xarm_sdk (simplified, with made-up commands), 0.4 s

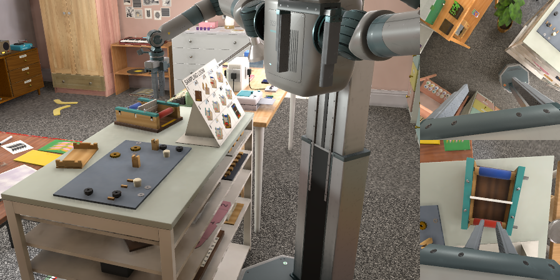R 290 -731 147, 0 -1 -100, -84 -55 0, 34. L 385 418 495, 0 0 -100, 0 -100 0, 128. Base. Camera 924 1087 698, -41 -83 -38, -89 45 -2
right.set_servo_cartesian([290.1, -731.3, 147.2, 179.7, -0.6, -56.9])
right.set_gripper_position(225)
left.set_servo_cartesian([384.5, 418.4, 495.5, 179.8, -0.2, 0.0])
left.set_gripper_position(850)
base.move(0.0, 0.0, 0.0)

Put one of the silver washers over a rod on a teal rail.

right.set_servo_cartesian([344.3, -619.1, 138.3, 180.2, 0.1, -57.4])
left.set_servo_cartesian([384.4, 418.4, 495.5, 179.7, -0.2, 0.0])
base.move(0.0, 0.2, 0.0)
